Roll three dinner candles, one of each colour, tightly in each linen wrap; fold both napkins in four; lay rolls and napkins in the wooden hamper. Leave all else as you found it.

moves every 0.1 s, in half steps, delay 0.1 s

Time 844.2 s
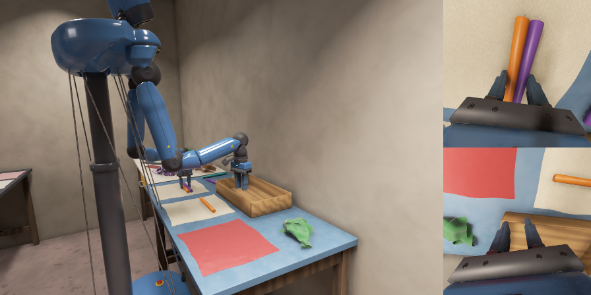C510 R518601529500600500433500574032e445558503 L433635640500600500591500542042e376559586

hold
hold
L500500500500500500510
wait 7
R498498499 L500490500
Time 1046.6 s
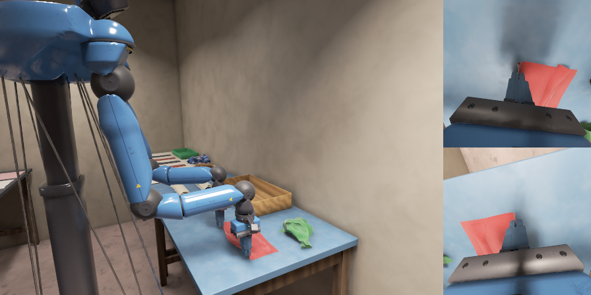C510 R516633448500600500409500458002e438573426 L492632502500600500591500542002e414569517

R518456508 L518454508
R525456511 L523456511
R528456514 L528460514
R528462514 L530464514
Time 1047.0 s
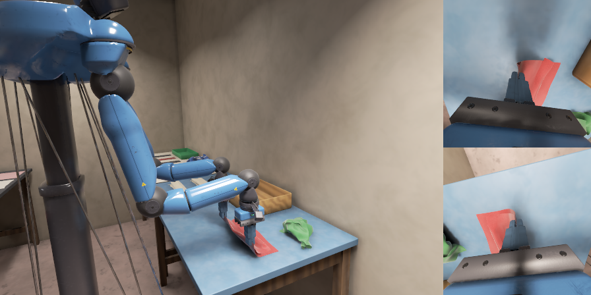C510 R520623450500600500409500459002e443573428 L496622504500600500591500542002e417568517

R521470511 L521472510
R514480507 L512480507
L505490503
hold
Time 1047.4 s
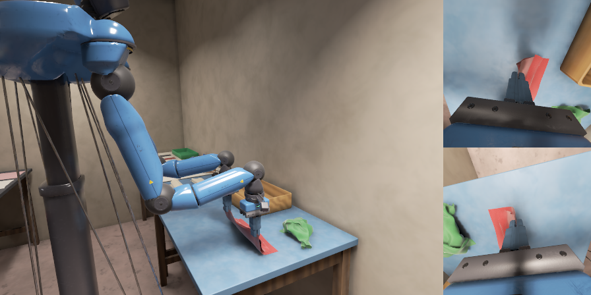C510 R525617452500600500409500458002e448571430 L501617506500600500591500542002e422566517

hold
R500498500
hold
R500492500e500492500 L500492500e498492500
R500478500e500478500 L500478500e498478500
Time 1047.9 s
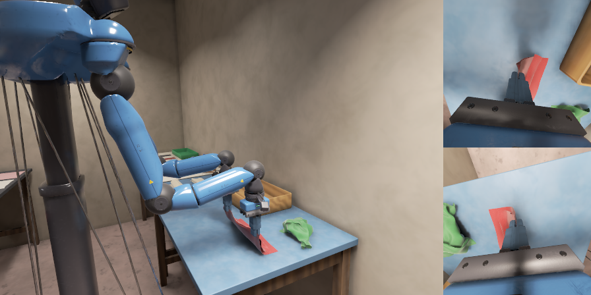C510 R524617452500600500409500458002e449571430 L501617506500600500591500542002e422566517

R500462500e500464500 L500462500e500464500
R498452500e502458500 L498452500e500458500
R498446500e502458500 L498446500e500458500
R500454500e502460500 L500454500e500460500
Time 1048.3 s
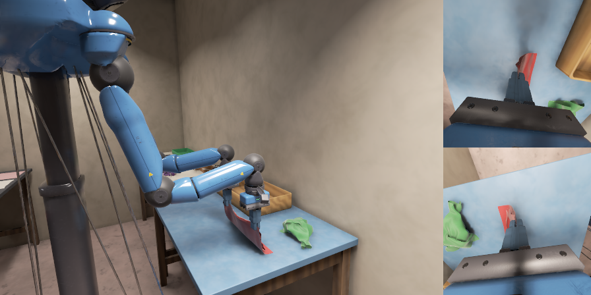C510 R525610452500600500409500458002e449564430 L501609506500600500591500542002e422559517

R500462500e502460500 L500462500e500460500
R500460500e500460500 L500460500e500460500
R500462500e500460500 L500462500e498460500
R500460500e500460500 L500460500e498460500
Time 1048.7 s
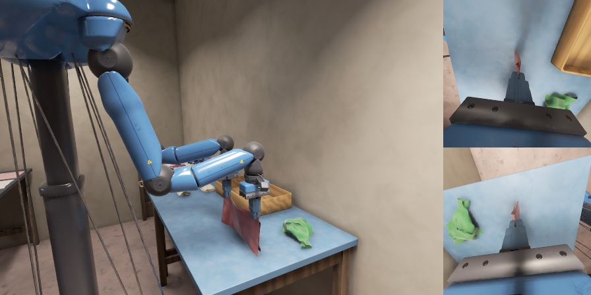C510 R525600452500600500409500458002e449555430 L501600506500600500591500542002e422550517

R498458499e500460500 L498460500e498460500
R500462500e500460500 L498462500e498460500
R500474500e498460499 L500472500e498460500
R500488500
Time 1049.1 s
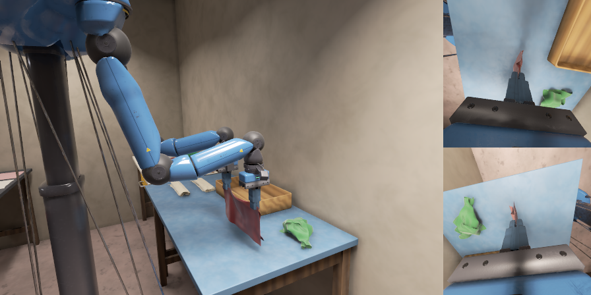C510 R524591452500600500409500458002e449546430 L501591506500600500591500542002e422541517

hold
hold
hold
hold
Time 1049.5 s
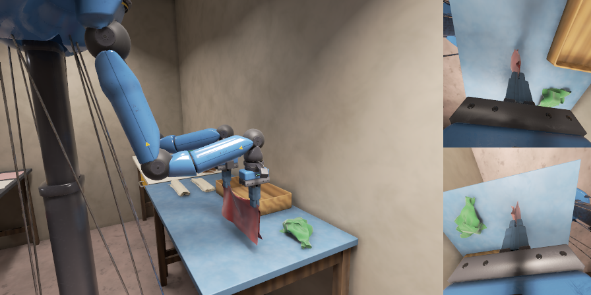C510 R524590452500600500409500458002e448544430 L501590506500600500591500542002e422539517

hold
hold
hold
hold
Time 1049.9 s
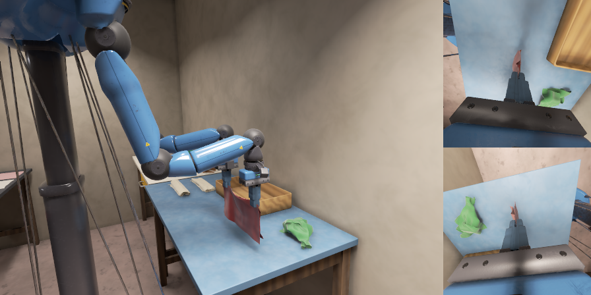C510 R525590452500600500409500458002e449544430 L501590506500600500591500542002e422539517

hold
hold
hold
hold
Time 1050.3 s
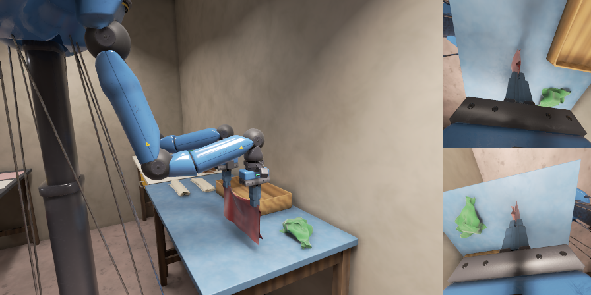C510 R525590452500600500409500458002e449544430 L501590506500600500591500542002e422539517

hold
hold
hold
hold
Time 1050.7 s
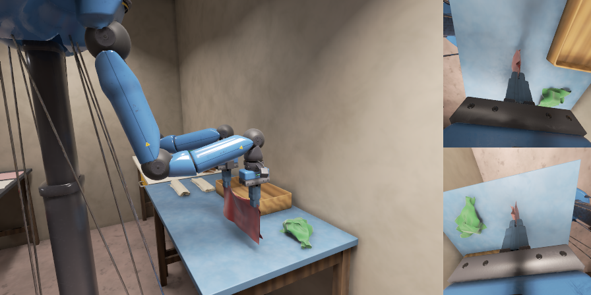C510 R525590452500600500409500458002e449544430 L501590506500600500591500542002e422539517

hold
R504500501 L502500501
R509500504 L509500504
R518502508 L518502508
R525504511 L525504511
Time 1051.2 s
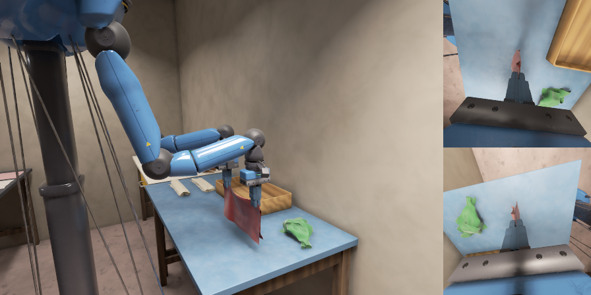C510 R525590452500600500409500458002e450543430 L501590506500600500591500542002e423538517

R534504515 L532506513
R539506516 L537506516500500498500
R537508516 L537508516
R534512515 L534512515
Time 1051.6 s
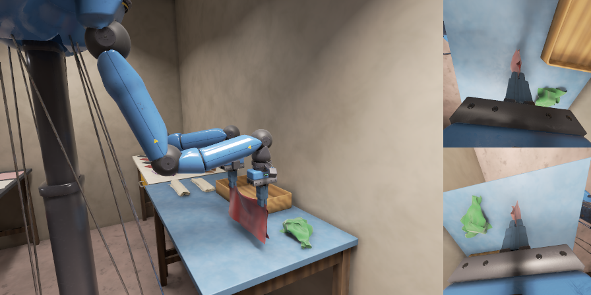C510 R533591455500600500409500458002e456541432 L509591509500600500591500542002e429535518

R529518512 L529518512
R525524511 L523524509
R514528505501500498500 L514528505500502498500
R502530500 L502530501501502496500
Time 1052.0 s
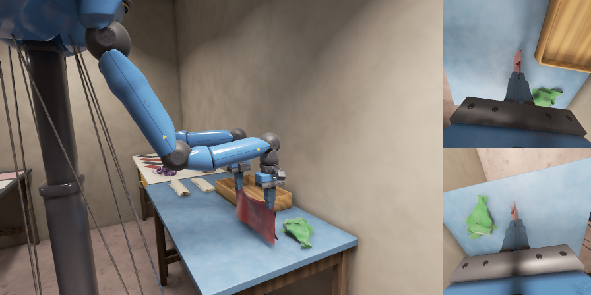C510 R539595458500600500409500458002e463538434 L515595512500600500591500542002e436531518

R489530496503500495500 L489530496503500495500
R480528492503500493500 L479530490503500493500
R473528488503500493500 L475528489502500491500
R473526488504500491500 L471526490502500491500
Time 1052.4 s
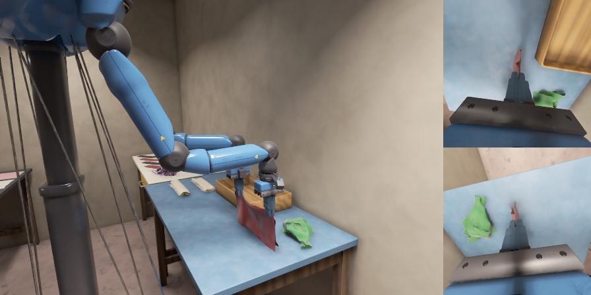C510 R538602457503600501409503458002e460540433 L514602511503600501591496541002e433533518

R471528488504500491500 L471526488504500491500
R471528490504500491500 L471528488504500491500
R473526490504500489500 L473528488504500491500
R473526488504500489500 L473526488504500489500
